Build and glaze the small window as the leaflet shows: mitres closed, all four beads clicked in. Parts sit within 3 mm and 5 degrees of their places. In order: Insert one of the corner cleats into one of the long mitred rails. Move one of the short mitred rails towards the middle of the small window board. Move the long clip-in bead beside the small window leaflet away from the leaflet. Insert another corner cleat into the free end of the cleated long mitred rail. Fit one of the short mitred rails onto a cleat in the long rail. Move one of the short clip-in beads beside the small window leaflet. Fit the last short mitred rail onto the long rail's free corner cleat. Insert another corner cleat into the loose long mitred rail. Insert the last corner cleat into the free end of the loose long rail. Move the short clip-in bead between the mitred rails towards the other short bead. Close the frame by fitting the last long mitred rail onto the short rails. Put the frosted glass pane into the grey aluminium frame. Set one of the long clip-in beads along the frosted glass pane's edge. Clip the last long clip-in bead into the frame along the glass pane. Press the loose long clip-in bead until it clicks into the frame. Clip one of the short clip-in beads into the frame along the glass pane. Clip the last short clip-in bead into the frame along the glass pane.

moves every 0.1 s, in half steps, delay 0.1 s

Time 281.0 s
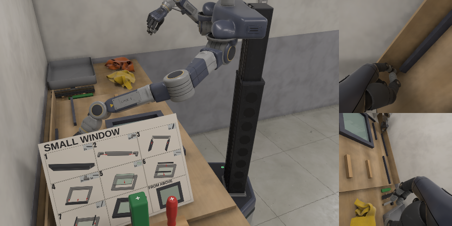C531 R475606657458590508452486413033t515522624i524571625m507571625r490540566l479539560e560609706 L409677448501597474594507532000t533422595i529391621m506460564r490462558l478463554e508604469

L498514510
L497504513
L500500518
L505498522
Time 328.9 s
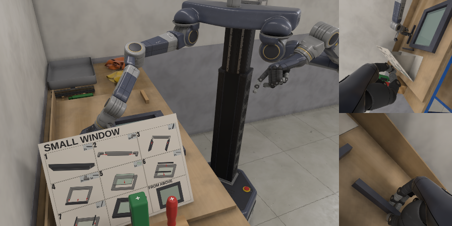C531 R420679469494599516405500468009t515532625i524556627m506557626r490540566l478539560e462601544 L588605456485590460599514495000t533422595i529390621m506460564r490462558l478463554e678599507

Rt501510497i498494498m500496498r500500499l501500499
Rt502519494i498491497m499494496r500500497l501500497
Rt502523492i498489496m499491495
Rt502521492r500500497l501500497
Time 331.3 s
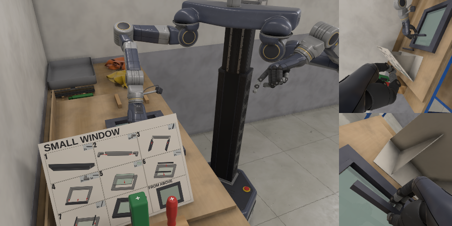C531 R470665478484598493538499408006t515534624i524555626m506556625r490542556l478541551e446587575 L588605456485590460599514495000t533422595i529390621m506460564r490462558l478463554e678599507

R532536507500470500500
R515524503500486500500
hold
hold
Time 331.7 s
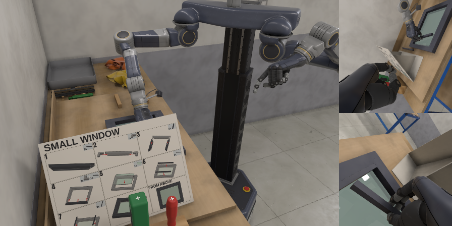C531 R477671479485598490556500417006t515534624i524555626m506556625r490542556l478541551e446597575 L588605456485590460599514495000t533422595i529390621m506460564r490462558l478463554e678599507

R500498503
R500500503500500497500
R498510501500502494500
R500520500502506493500
R500524500e504514489
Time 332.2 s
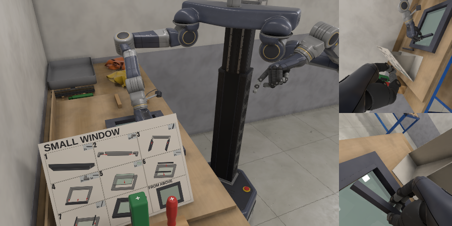C531 R477672479487599490556499417006t515534624i524555626m506556625r490542556l478541551e446599576 L588605456485590460599514495000t533422595i529390621m506460564r490462558l478463554e678599507

R501524502e502512496
R500516503e502510496
Re502506496
hold
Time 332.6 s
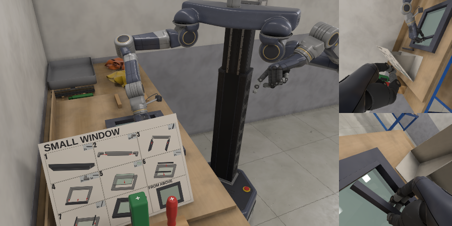C531 R477677479489599491554498416006t515534624i524554626m506555625r490542556l478541551e447601575 L588605456485590460599514495000t533422595i529390621m506460564r490462558l478463554e678599507

hold
Rt502516495i498491496m500493497l500501500
Rt501505499i499497499m500498499l500501500
Rt500499500i500501500m500501500l500499500
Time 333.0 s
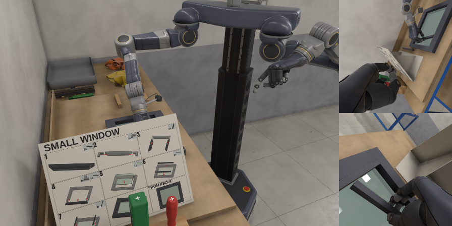C531 R477677479489599491554498416006t515534624i524554626m506555625r490542556l478541551e447601575 L588605456485590460599514495000t533422595i529390621m506460564r490462558l478463554e678599507

Rt500498500i500502500m500502500l500499500
Rt500497500i500503500m500503500
Rt500496500i500504500m500504500
Rt500489500i499515500m500513500r500500502l501500503
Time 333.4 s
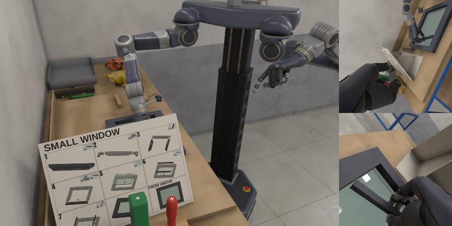C531 R477677479489599491554499416012t515530625i524557626m506558625r490542556l478541551e447601575 L588605456485590460599514495000t533422595i529390621m506460564r490462558l478463554e678599507

Rt500483500i501526499m500517500r500498506l501499503
Rt500483500i499529498m500518500r500499505l501499506
Rt500490500i499518498m500514500r500500502
Ri499504500r500500502l501499504
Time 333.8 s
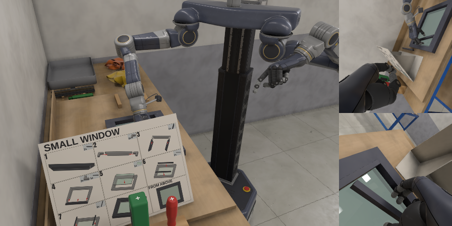C531 R476677479489599491554499416051t515513625i524584625m506576625r490541562l478540556e447601575 L588605456485590460599514495000t533422595i529390621m506460564r490462558l478463554e678599507

Ri500496501m500507500r500500502l500500502
R503498500m500507500
Rr500500502l500500501
Rm500507501r500500502l501500501
